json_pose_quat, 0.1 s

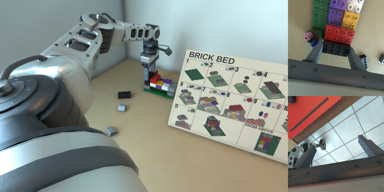R 378 -530 184, 0 0 -100, 0 -100 0, 110. L 480 566 77, -1 0 -100, -89 -46 0, 62. Base. Head 54 40. Camera 89 69 469, 44 62 -65, 81 -58 0
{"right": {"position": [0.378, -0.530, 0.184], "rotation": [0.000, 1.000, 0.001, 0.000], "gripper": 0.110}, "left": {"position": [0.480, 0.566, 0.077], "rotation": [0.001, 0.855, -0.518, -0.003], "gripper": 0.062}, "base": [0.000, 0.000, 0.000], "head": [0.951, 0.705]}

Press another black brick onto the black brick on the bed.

{"left": {"position": [0.481, 0.565, 0.073], "gripper": 0.052}}
